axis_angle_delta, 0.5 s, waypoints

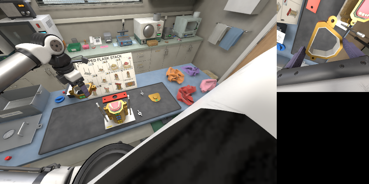R 675 25 259, 0 0 -100, -91 -42 0, 99. Base. Camera 236 -44 609, 55 -37 -75, -56 -83 0

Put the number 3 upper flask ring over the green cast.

position: -8.5 -7.8 2.0; rotation: -0.69 0.70 -0.19 0.2; gripper: 8.7
